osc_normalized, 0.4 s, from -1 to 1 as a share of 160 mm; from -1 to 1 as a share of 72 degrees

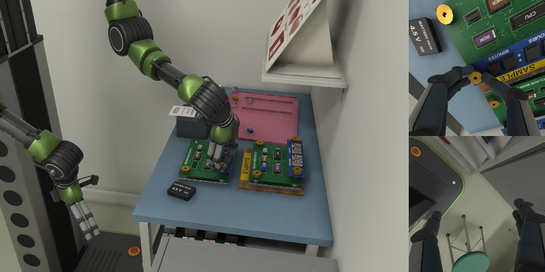R 147 -205 723, 26 -13 -96, 70 -65 28, 126, tips 0 -75 146, 12 74 147, -12 74 147. L 521 -40 869, -1 0 -100, 53 85 0, 14, tips 0 16 144, 12 -14 146, -12 -17 146. Base. Camera 601 -959 1503, -13 85 -51, 99 16 2

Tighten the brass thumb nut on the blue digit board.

[0.000, 0.000, 0.000, 0.000, 0.000, 0.000, -1.00, 0.000, 0.000, 0.000, 0.000, 0.000, 0.000, 0.000, 0.000, 0.000, 0.005, 0.000, 0.000, 0.003, -0.001, -0.220, 1.00, 0.000, 0.000, 0.000, 0.000, 0.000, 0.000, 0.000, 0.005, -0.006, 0.000, 0.000, 0.000]
